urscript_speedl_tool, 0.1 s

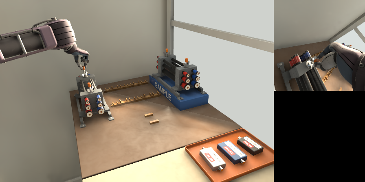R -300 345 1014, 3 100 1, 65 -3 76, 3, tips 13 28 104, 13 50 105, 6 38 52, -8 36 48, -18 35 43. Base. Camera 529, -3 44 90, 100 7 0

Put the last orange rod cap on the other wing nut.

speedl(in_tool([0.006, 0.003, 0.022, 0.00, 0.00, 0.00]), a=5)
rq_move(255)
set_thumb([0.000, 0.000, 0.000])
set_index([0.000, 0.000, 0.000])
set_middle([0.000, 0.000, 0.000])
set_ring([0.000, 0.000, 0.000])
set_little([0.000, 0.000, 0.000])
set_base([0.000, 0.000, 0.00])
